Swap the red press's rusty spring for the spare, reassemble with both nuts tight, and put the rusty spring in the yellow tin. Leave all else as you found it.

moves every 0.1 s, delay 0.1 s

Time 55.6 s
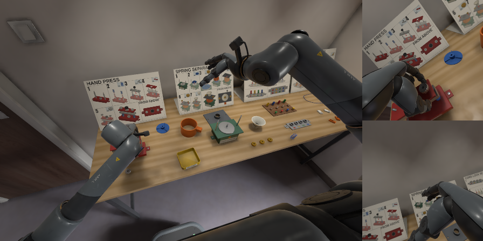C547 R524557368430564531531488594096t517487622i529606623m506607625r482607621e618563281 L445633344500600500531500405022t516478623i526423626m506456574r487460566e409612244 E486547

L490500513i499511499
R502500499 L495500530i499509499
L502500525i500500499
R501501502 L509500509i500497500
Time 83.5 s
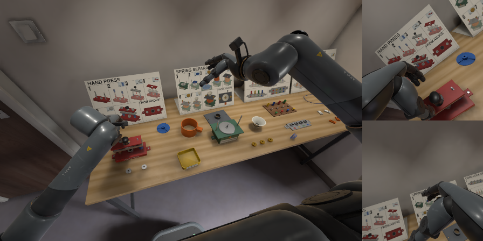C547 R524558368430564531531488594096t517487622i529606623m506607625r482607621e619563282 L431619344500600500527500404062t517493624i527415625m506415625r487460566e402606245 E486547

Lt500499500
L499501500500500500500t500498500i500503500m500503500
L500506500t500496500i499506500m500505500
L501511500500499500500t500496500m500505500
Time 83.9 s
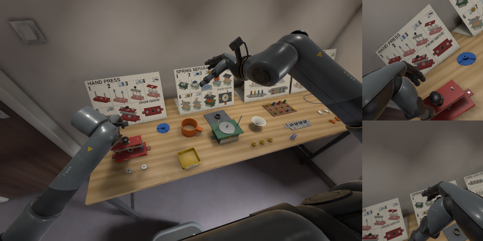C547 R524557368430564531531488594096t517487622i529606623m506607625r482607621e619563282 L430619344500600500527500404060t517493624i527416625m506416625r487460567e402606245 E486547

L501513500t500496500i500505500m500506500
L501513500t500496500i500505500m500506500
L501511500t500496500i500505500m500506500
L500509500t500496500i500505500m500506500
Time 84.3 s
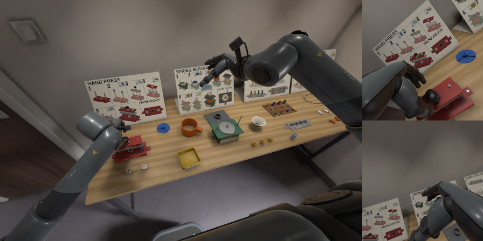C547 R524557368430564531531488594096t517487622i529606623m506607625r482607621e619563282 L431625344500600500528500404048t517488624i526423625m506423625r487460567e402607243 E486547

L500509499t500496500i500505500m500506500
L500508499t500496500i500505500m500506500
L500506500t500495500i500505500m500506500
L500505500t500495500i500505500m500506500
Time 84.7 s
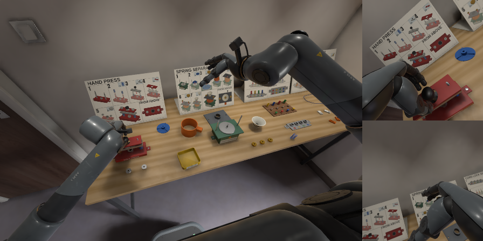C547 R524557368430564531531488594096t517487622i529606623m506607625r482607621e619563282 L431629344500600500528500404036t517483624i526429625m506431625r487460567e403608241 E486547

L500506500t500495500i500505500m500506500
L500505500t500494500i500505500m500506500
L500503500t500494500i500499500m500506500
Lt500498500i500501500m500502500
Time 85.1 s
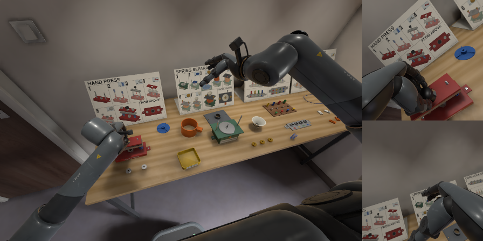C547 R524557368430564531531488594096t517487622i529606623m506607625r482607621e619563282 L431631344500600500528500404025t517477624i525434625m506438625r487460567e403609241 E486547

Lt501491498i500505499m500504498r500500499
Lt501484496i499510498m500508496r500500497
Lt502478494i499512497m500511495
Lt502482495i499511497m500509496r500500497
Lt502482495r500500497
Lr500500497
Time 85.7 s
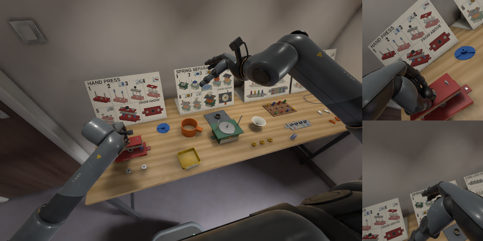C547 R524557368430564531531488594096t517487622i529606623m506607625r482607621e619563282 L431631344500600500528500404022t517475624i525434625m506439625r487460564e403609241 E486547

Lt502481494m500509495r500500497
L500497500i499512496m500510495r500500497
L499494500
L499490500t502480495m500509496r500499498
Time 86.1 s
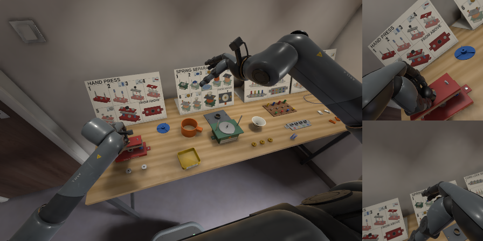C547 R524557368430564531531488594096t517487622i529606623m506607625r482607621e619563282 L431631344500600500528500404022t517475623i525434625m506439624r487460560e403609241 E486547

L500487500
L500486500
L500487500r500499499
L500491500
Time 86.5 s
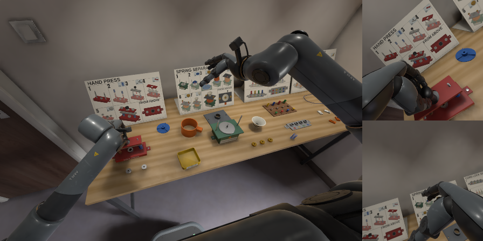C547 R524557368430564531531488594096t517487622i529606623m506607625r482607621e619563282 L431627344500600500528500404022t517475623i525435625m506440624r487459558e403608242 E486547

hold
hold
hold
Rm500499500
Rm500485500r501492501
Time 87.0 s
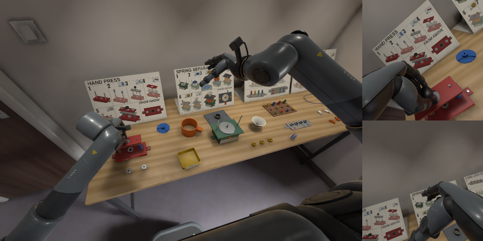C547 R524557368430564531531488594096t517487622i529606623m506607625r482607621e619563282 L431624344500600500528500404022t517475624i525435625m506440624r487458557e403608243 E486547

Rm500453486r503463497
Ri500499500m500446466r505438472
Rm500460455r504448451
Rm500483466r501475456
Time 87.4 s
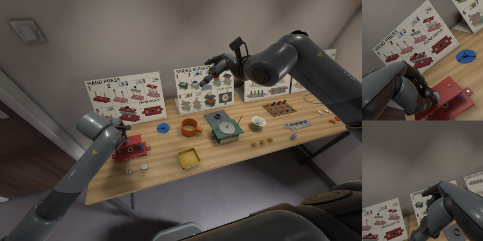C547 R524557368430564531531488594076t517487622i529605624m506553600r487552605e619563282 L431624344500600500528500404022t517475624i525435625m506440624r487458557e403608243 E486547

Rr500495477
hold
Rr500500495
R493504497499501500500t500505502i499490502
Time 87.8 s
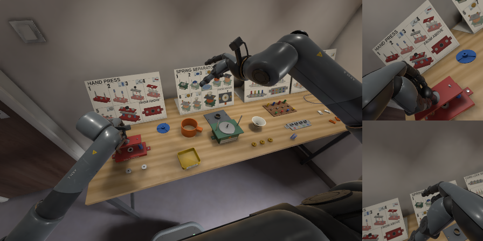C547 R524558368430564531531488594071t517487622i529605624m506544576r487540571e619563282 L431624344500600500528500404022t517475624i525435625m506440624r487458557e403608243 E486547

R482512492498502500500t500511502i498484502 L500497500
R470520488497502499500i499485501r500500499e489504520 L500494500
R461526485496503499500t500511500i499490499e482511529 L500489500
R457529484495504499500t500510500i499490500e476515534 L500483500
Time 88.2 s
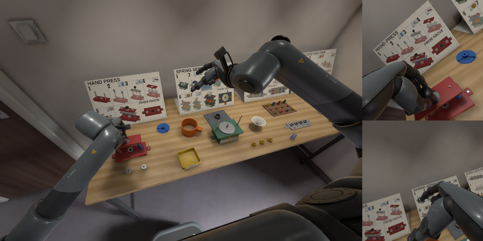C547 R514564364431566531533491594052t517498624i527588625m506544575r487540567e616564286 L431623345500600500528500404022t517475624i525435625m506440624r487458557e403607243 E486547

R457529483495504499500t500510500i500495500e470520535 L500476500
R457528482495503499500t500511500i500495500e465523533 L494474502
R457529482495503499500t500503500i500496500m500500499e460524531 L484476506
R457529482496504499500t501515499i499482497m500500497r500500498e456521528 L474483511
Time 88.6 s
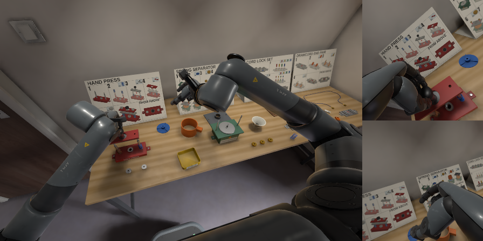C547 R495578357434569529539498592036t517510624i527581625m506544575r487540567e603572301 L429613345500600500528500404022t517475624i525435625m506440624r487458557e402605247 E486547

R456529483496504498500t500501500i500498500m500500499r500500499e454520525 L467494514
R456528483495503498500t499501500m500500501r500500501 L464500516
R457529483495504499500t499497500r500500501e455506521 L463501516
R458529482495504499500e457492523 L464500516
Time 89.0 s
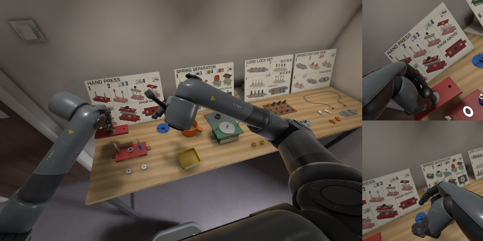C547 R476591349437572528544503590030t517514624i526577625m506544575r487540567e584581312 L414611352500600500528500404022t517475624i525435625m506440624r487458557e399601249 E486547

R458529483495503499500e456485522 L464501515
R457529483495503499500e453483519 L463501515
R458529483495504499500e450482515 L464501516
R458529483495504499500e448483510 L465501515
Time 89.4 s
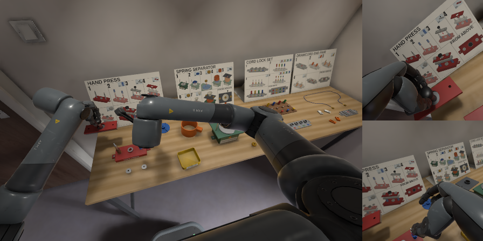C547 R457604342440575527549509586030t517514624i526578625m506544575r487540567e563576321 L398612359500600500528500404022t517475624i525435625m506440624r487458557e396598251 E486547

R459530483494503499500e448483505 L468501513
R460532484495503499500e449485500 L477499509
R463535487496503499500e451488495 L491498504
R470538492497502499500e460490493
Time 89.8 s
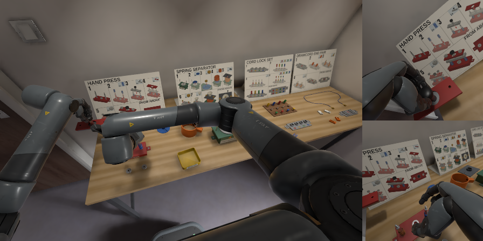C547 R439619335443578525555514583030t517514624i526578625m506544575r487540567e540569324 L386613364501600500528500404022t517475624i525435625m506440624r487458557e394594254 E486547

R481538497e471492493
R489532501e481497494
R494522502 Lt503480494m500508497r500499499
R498512501
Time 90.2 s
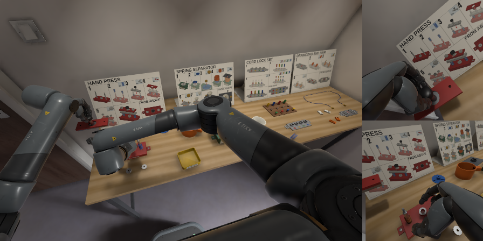C547 R431633335443579524556515581030t517514624i526578625m506544575r487540567e525566320 L386613364500600500528500404022t517475624i525435625m506440624r487458557e394594255 E486547

hold
R501501499
hold
hold
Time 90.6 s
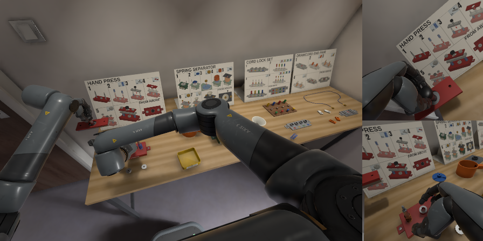C547 R430636335443579524556515582030t517514624i526578625m506544575r487540567e524567320 L386613364500600500528500404022t517475623i525434625m506439625r486457556e394593255 E486547

R500499500
hold
R500498500
hold
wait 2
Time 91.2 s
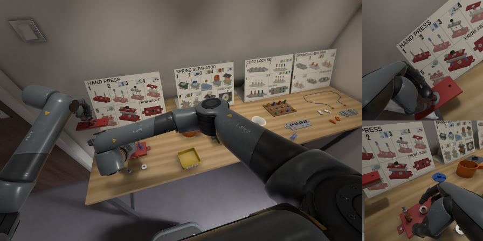C547 R430636335443579524556515582030t517514624i526578625m506544575r487540567e524567320 L386613364500600500528500404022t517475623i525434625m506439625r486457556e394593255 E486547

R494507505t500507500i499495500
R488515510
R487517510t500506500i499495500
R488516508t500504500i499495500
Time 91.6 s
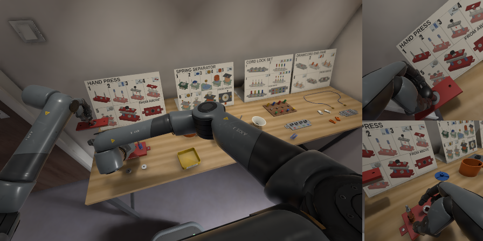C547 R427640338443579524556515582022t517520624i526573625m506544575r487540567e521569318 L386613364500600500528500404021t517475623i525434625m506439625r486457556e394593255 E486547

R490514505t500504500i499495500e488503492
R492512503t500504500i499495500e487498493
R493509502t500504500i499495500e488499493
R495507502t500505500i499495500
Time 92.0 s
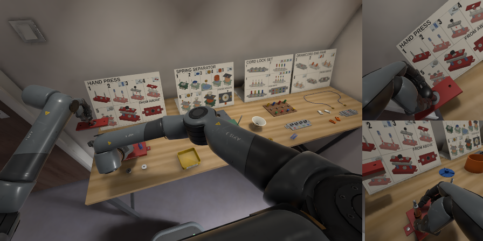C547 R422646341443579524556515582015t517524624i525567625m506544575r487540567e516571314 L386613364500600500528500404021t517475623i525434625m506439625r486457556e394594255 E486547

R497504501t500505500i499494500
Rt500505500i499494500
Rt500505500i499494500
R501499499t500501499i500498499
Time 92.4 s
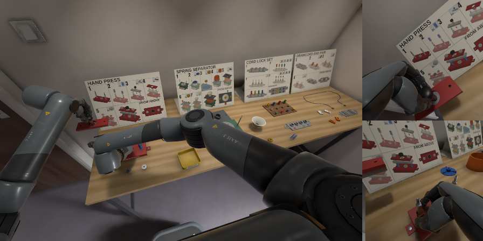C547 R421648341443579524556515582007t517529624i525561625m506544575r487540567e514572312 L386613364500600500528500404022t517475623i525434625m506439625r486457556e394594255 E486547

Rt501505498i500494497m500500499r500500499
Rt501510497i499489496m500500497r500500497
Rt502513496i499487495
Rm500500497r500500497
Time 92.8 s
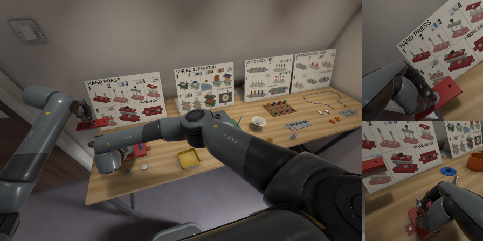C547 R421648341443579524556515582005t516531623i525559625m506544573r487540565e514571312 L386613364500600500528500404022t517475623i525434625m506439625r486457556e394594254 E486547

R501498499t502512497m500500497r500500497
R501492499m500500497r500500497
R501484499m500500497r500500497
R501472499m500500497r500500497
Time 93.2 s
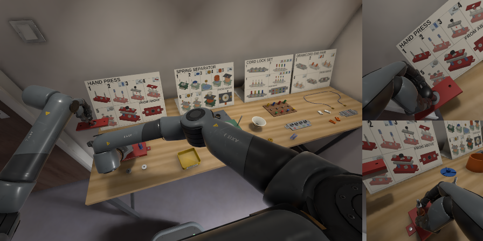C547 R421646341443579524556515582004t516531623i525559624m506544569r487540561e514571313 L386613364500600500528500404022t517475623i525434625m506439625r486457556e394594254 E486547

R501461500
R501452500m500500497r500501498
R504449499
R520465498499501500500
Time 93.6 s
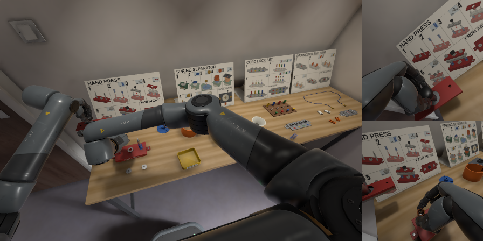C547 R421631341443579524556516582004t516531623i525559624m506544566r487541558e517562317 L386613364500600500528500404022t517475623i525434625m506439625r486457556e394594255 E486547

R538485497499503499500m500501498r500501499
R550500497499504499500e538498515
R554508496499504498500 L501498500
R556512495499504498500
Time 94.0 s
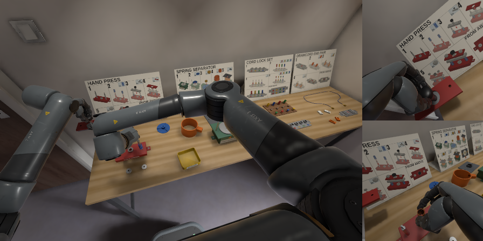C547 R438622340445580525559516579004t516531623i525559624m506545564r487542557e529556324 L386613364500600500528500404022t517475623i525434625m506439625r486457556e394593255 E486547

R555513495499504498500
R555513495499504498500
R555512495499504498500
R556513495499505498500
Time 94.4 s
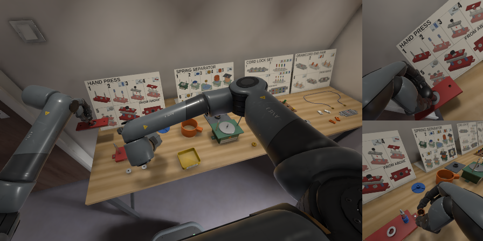C547 R462627338448581527564515576004t516531623i525559624m506545563r487542557e547555327 L386613364500600500528500404022t517475623i525434625m506439625r486457556e394594255 E486547

R555512495499505499500
R555512495499504498500
R555512495499504498500
R555512495499504498500
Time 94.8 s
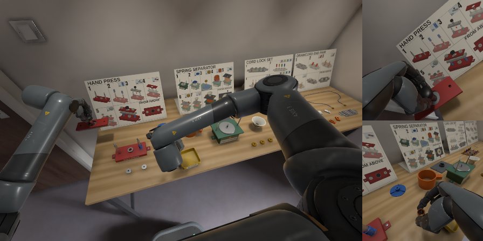C547 R486632336452582529569515571004t516531623i525559624m506545563r487542557e564553326 L386613364500600500528500404022t517475623i525434625m506439625r486457556e394594255 E486547

R553511495499504498500
R547510495500504499500
R538508496500503499500
R521504497499502499500
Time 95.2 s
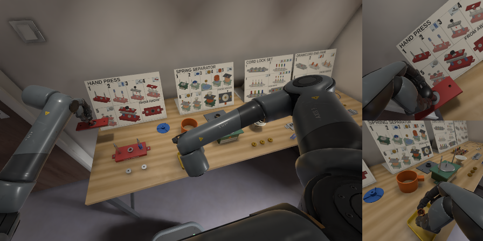C547 R508637334455583531573514567004t516531623i525559624m506545563r487542557e581551321 L386613364500600500528500404022t517475623i525434625m506439625r486457556e394594255 E486547

R506501499
Rt504512497r500501499
hold
hold
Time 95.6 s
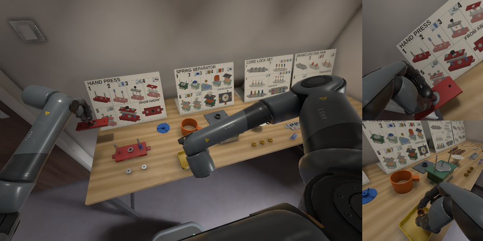C547 R512638334455584531574514566004t516531623i525559624m506545563r486543557e586550319 L386613364500600500528500404022t517475623i525434625m506439625r486457556e394594255 E486547

hold
R501499500
R501500500
hold
hold
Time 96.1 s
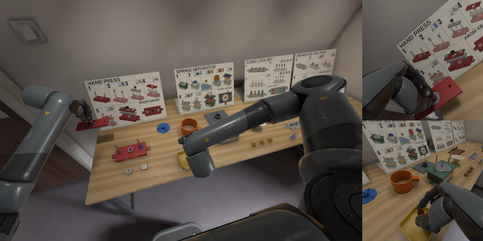C547 R512638334456584531574514566004t517531623i525559624m506545563r486543556e586550319 L386613364500600500528500404022t517475623i525434625m506439625r486457556e394594255 E486547

hold
R500514499
R500527499
R501528499
R501522500
